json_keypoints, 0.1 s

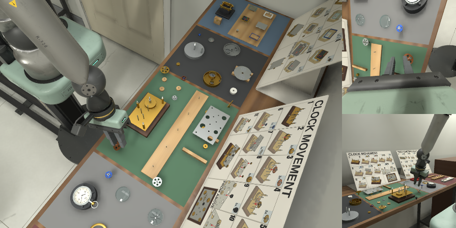R 434 -102 914, 32 -19 -93, -93 -24 -27, 22. Base. Camera 693 -234 1586, -23 39 -89, 85 53 1
{"arm": {"points": [395.8, -79.1, 1025.7, 453.3, -96.9, 919.8, 414.4, -106.8, 908.5]}, "base": [0.0, 0.0, 0.000]}

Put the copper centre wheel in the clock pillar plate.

{"arm": {"points": [393.9, -89.1, 1030.2, 443.8, -105.1, 920.2, 403.6, -104.3, 909.7]}, "base": [-0.2, 0.0, 0.000]}
